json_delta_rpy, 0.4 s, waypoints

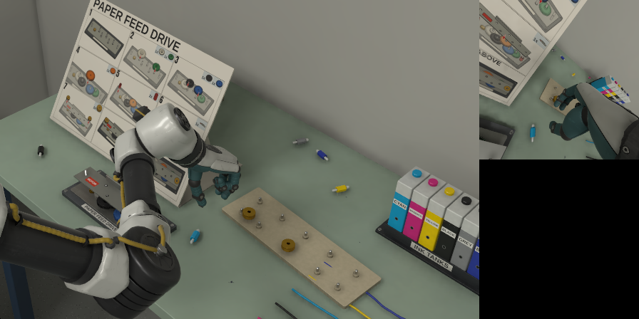R 389 -620 92, -9 -2 -100, 39 -92 -2, 31, tips 15 24 124, 24 69 125, 6 70 125, -10 40 66, -22 39 60. Base. Camera -628 -332 1042, 74 -24 -63, -28 -96 5

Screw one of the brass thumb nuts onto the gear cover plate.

{"arm": {"position": {"x": -87.3, "y": -123.5, "z": -19.8}, "rotation": {"roll": -0.2, "pitch": -5.5, "yaw": -8.6}, "thumb": {"thumb_x": 0.1, "thumb_y": -0.1, "thumb_z": 0.0}, "index": {"index_x": 0.0, "index_y": 0.1, "index_z": 0.0}, "middle": {"middle_x": -0.1, "middle_y": -0.5, "middle_z": 0.0}, "ring": {"ring_x": -0.1, "ring_y": 0.2, "ring_z": -0.8}, "little": {"little_x": 0.3, "little_y": 0.0, "little_z": 0.1}}, "base": {"forward": 0.2, "left": 0.0, "turn_left": 0.0}}
